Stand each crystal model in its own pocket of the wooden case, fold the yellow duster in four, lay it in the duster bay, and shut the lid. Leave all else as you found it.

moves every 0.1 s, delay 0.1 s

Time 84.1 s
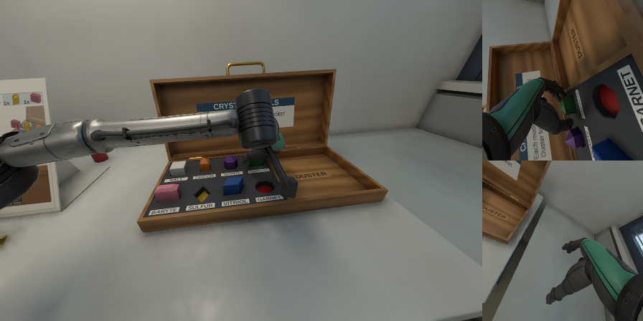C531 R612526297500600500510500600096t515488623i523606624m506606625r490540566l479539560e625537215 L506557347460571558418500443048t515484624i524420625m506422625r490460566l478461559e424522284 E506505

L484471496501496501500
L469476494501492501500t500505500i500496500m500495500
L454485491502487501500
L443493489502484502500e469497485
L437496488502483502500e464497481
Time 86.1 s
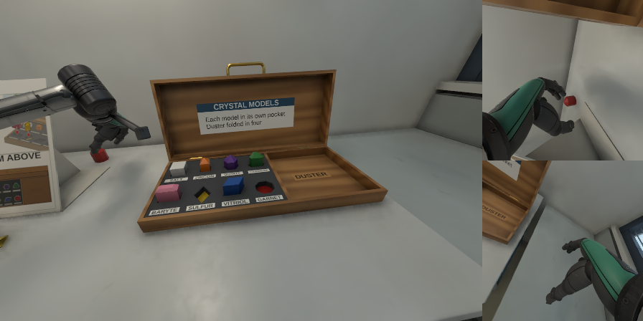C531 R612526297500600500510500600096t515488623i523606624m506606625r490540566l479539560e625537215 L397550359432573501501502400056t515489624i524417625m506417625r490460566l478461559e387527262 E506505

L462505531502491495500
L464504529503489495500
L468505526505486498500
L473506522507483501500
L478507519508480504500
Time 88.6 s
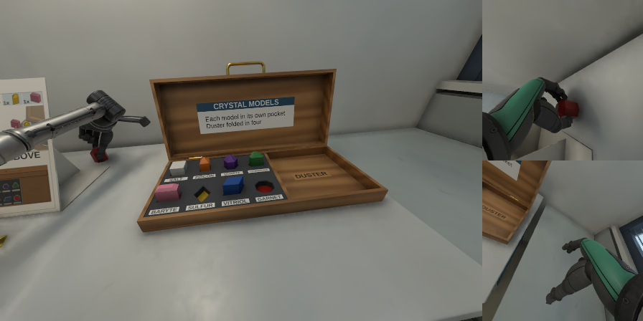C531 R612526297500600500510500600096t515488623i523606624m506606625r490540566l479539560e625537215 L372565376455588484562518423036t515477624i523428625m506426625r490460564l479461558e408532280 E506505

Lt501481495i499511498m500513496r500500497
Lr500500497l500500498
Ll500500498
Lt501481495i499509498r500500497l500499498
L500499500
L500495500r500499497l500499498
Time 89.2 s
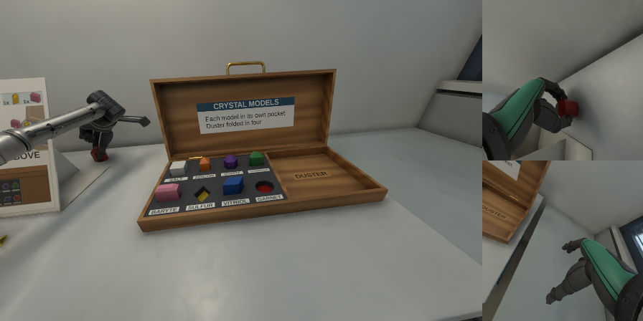C531 R612526297500600500510500600096t515488623i523606624m506606625r490540566l479539560e625537215 L372565376455588484562518423034t515477624i523429625m507427625r490460559l479460554e408532280 E506505

L500491499
L502484497500502502500
L505480495499506504500r499499499l500499498
L509480492498512507500
L513484488497517510500
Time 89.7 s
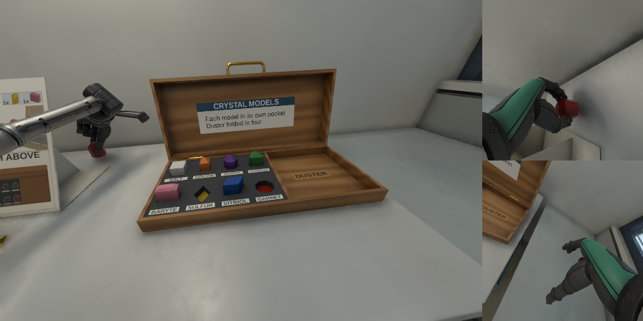C531 R612526297500600500510500600096t515488623i523606624m506606625r490540566l479539560e625537215 L373558375450585486556519419034t515477624i523429625m507427625r490459557l478459551e402529276 E506505

L516487484497520512500t500480495r500498499
L519488482497520512500
L524489479497518509500e476497476
L530490476497515505500e481496478
L537492472496512501500e486497483
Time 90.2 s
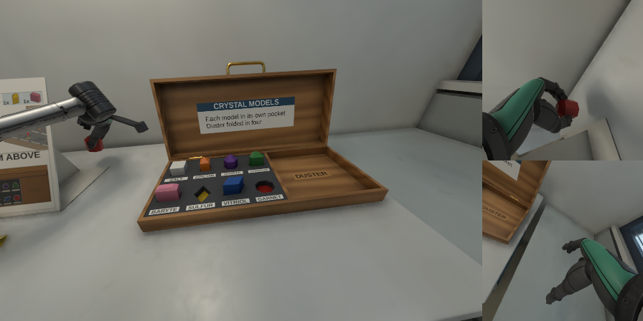C531 R612526297500600500510500600096t515488623i523606624m506606625r490540566l479539560e625536215 L384551366432573503520523405034t515477624i523429625m507427625r490457556l478458551e387528263 E506505

L542492470496508497500e492497489
L545493469497506495500e495497493
L546493468497506495500e498496494
L547493467497505495500e501494499
L549493467497503494500e504493503
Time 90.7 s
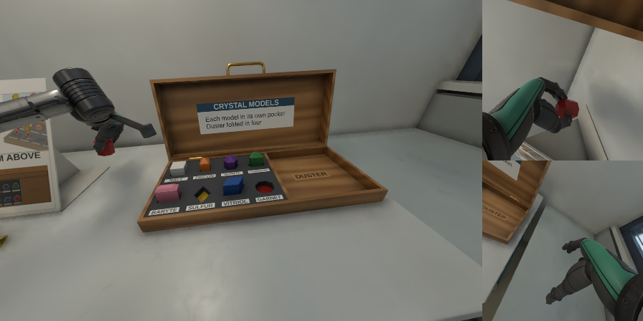C531 R612526297500600500510500600096t515488623i523606624m506606625r490540566l479539560e625537215 L408547350437577510506517402034t515477624i523429625m507427625r490457556l478458551e384527258 E506505

L550492466498502493500e507492506
L551493466499501493500e510490509
L553494469499501494500e515489514
L556494474499500495500e522484519
L560497481500499496500e532484526
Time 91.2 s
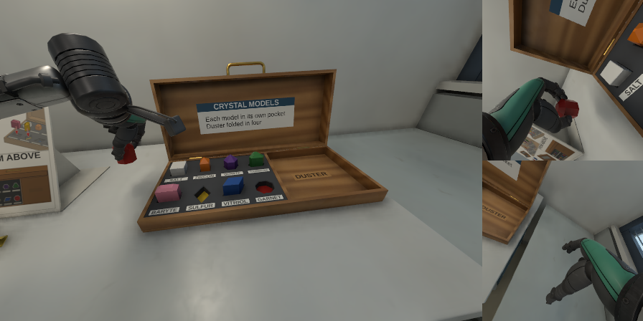C531 R612526297500600500510500600096t515488623i523606624m506606625r490540566l479539560e625537215 L436544333446584511504515401034t515477624i523429625m507427625r490457556l478458551e391521264 E506505

L564498487500499497500e542477527
L566499491500498497500e549469523
L566498492501498498500e555468519
L566499492501498498500e558471514
L566501493501498498500e560479511
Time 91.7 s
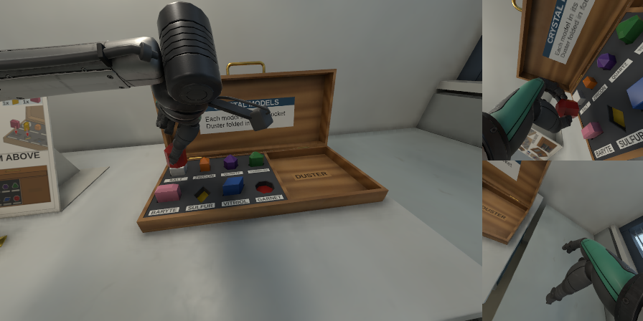C531 R612526297500600500510500600096t515488623i523606624m506606625r490540566l479539560e625537215 L471544327450586510508515401034t515477624i523429625m507427625r490457556l478458551e418507276 E506505

L565500493502498498500e562481505
L563501493501498498500e561488502
L555504493501499498500e553498502
L544512494501499498500e541506503
L528520497
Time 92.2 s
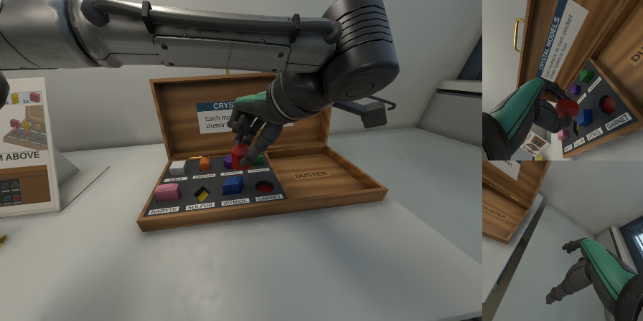C531 R612526297500600500510500600096t515488623i523606624m506606625r490540566l479539560e625536215 L504545323452587509512517402034t515477624i523429625m507427625r490457556l478458551e448502278 E506505

L514524499
L506521499
L503514499
L501506499
hold
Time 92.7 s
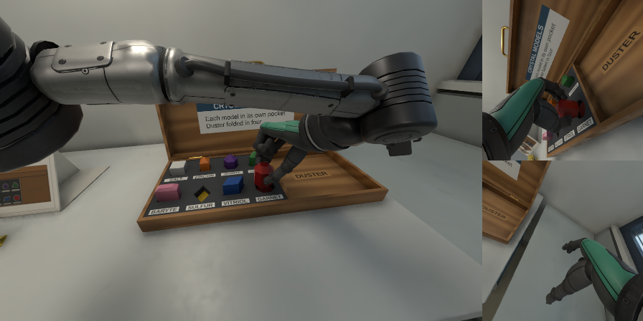C531 R612526297500600500510500600096t515488623i523606624m506606625r490540566l479539560e625537215 L511556322453588509513517402034t515477624i523429625m507427625r490457556l478458551e453506280 E506505

hold
L499500500
L500502501500498500500
L500503501501496500500
L500504501501495500500e507499498
